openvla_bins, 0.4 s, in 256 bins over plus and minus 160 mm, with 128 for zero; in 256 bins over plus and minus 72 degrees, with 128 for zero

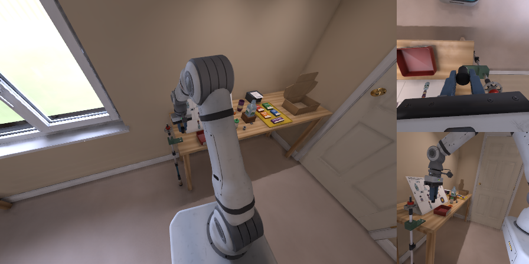R -97 -18 818, -1 69 72, -91 29 -29, 25. Camera 749, 0 -70 -71

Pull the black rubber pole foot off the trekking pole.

140 179 174 128 126 126 0
